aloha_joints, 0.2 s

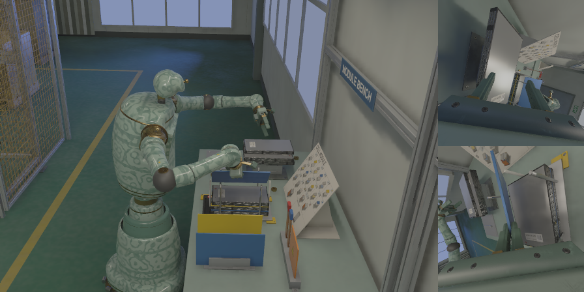R joints 84 78 -66 115 -85 72 17, 483 -261 223, 25 65 -72, 0 -74 -67, 5. L joints 81 50 -61 71 -78 77 -4, 643 245 213, 28 -81 -52, 2 -54 84, 65. Torso joints 255. Base. Camera 387 -1964 1155, 0 90 -43, 100 1 2
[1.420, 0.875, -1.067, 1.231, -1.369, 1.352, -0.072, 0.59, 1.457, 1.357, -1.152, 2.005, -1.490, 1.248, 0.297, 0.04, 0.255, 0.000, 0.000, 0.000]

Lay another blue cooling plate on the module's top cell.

[1.279, 0.897, -0.960, 1.134, -1.193, 1.356, -0.258, 0.59, 1.455, 1.360, -1.150, 2.004, -1.479, 1.243, 0.293, 0.00, 0.255, 0.000, 0.000, 0.000]
